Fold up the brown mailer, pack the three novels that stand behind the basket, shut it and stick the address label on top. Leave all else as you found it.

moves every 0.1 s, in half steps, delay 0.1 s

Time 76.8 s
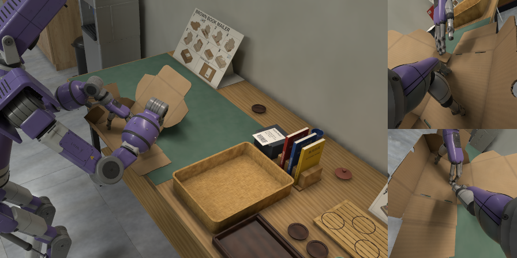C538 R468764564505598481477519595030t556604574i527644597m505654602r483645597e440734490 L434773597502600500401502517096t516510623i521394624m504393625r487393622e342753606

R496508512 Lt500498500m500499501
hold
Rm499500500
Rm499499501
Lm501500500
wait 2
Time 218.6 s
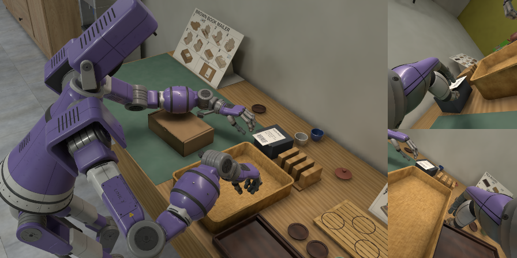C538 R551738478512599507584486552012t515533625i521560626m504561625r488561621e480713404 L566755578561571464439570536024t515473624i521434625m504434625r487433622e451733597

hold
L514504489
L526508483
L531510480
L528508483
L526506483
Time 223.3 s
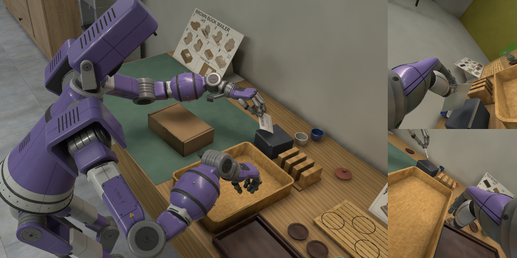C538 R550738480512599509583485554012t515533625i521560626m504561625r488561621e480713405 L573732575562570465439571535000t515458623i521446625m505447625r488450621e457726599

R451490600511468493500 L390500519497492495500e384518559
R453492603512468493500 L388502519497492495500e383510550
R456490599512468493500 L390498517497494495500e384498545
R456494599512468495500 L392502518497494497500i499509497
R456492599512468495500 L392500520497494497500
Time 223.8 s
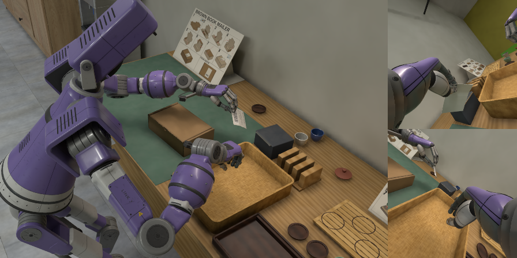C538 R538736506513597522564475573012t515533625i521560626m504561625r488561621e486721415 L545732580567567469440574530000t515458623i521446625m505447625r488450621e427729614

R458492600512468493500 L392500520497494495500
R457492602512468493500 L390502519497492495500
R457492602511468493500 L392502520497492495500
R458492600511468493500 L392502520497492495500
R458492598512470495500 L394502520497492495500
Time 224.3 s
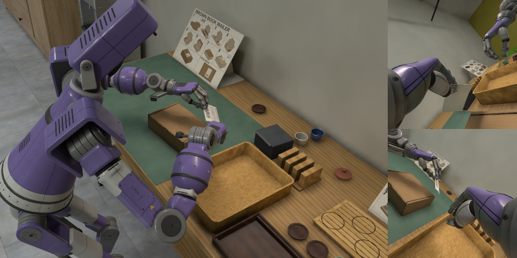C538 R527733533511593534540464585012t515533625i521560626m504561625r488561621e492729431 L517731585571564472441577524000t515458623i521447625m505447625r488450621e397724619

R458494600512470495500 L391502522499492496500
R459492601512470493500 L391502524499492496500
R459492603512470493500 L393504524499492498500
R460490599510472495500 L430504519499494498500e440512430
R461492597510472495500 L469504512e474502469
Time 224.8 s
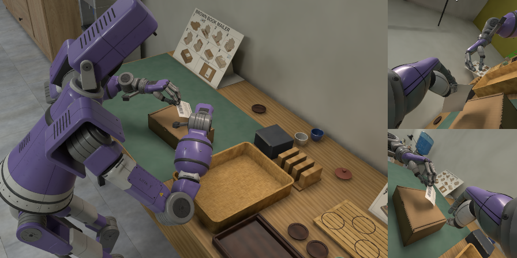C538 R516731559505589546514454588012t515533625i521560626m504561625r488561621e497732450 L490731590576561475442580519000t515458623i521447625m505447625r488450621e369731598

R474496565507482496500 Le497502495
R489498528 Lt502490497i499509496
L500500500
hold
hold
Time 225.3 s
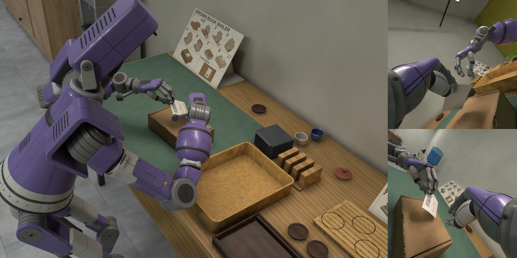C538 R511730573501587550501450587012t515533625i521560626m504561625r488561621e498731462 L486732591576560476443580518000t516458624i521447625m505447625r488450621e365732594

hold
hold
hold
hold
R492504541 L502526501499500498500
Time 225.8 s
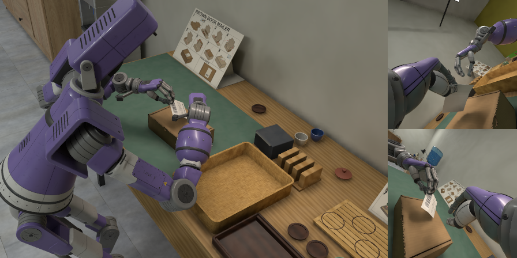C538 R511730573501586550501450586012t515533625i521560626m504561625r488561621e498731462 L486732591576560476443580518000t516458624i521447625m505447625r488450621e365731595

R484510581 L502550499499500496500
R480518601500498500500 L502558501497500495500
R480526594 L500550500497500495500
R484532575 L501540498499500496500
R488536555 L501532498499500496500
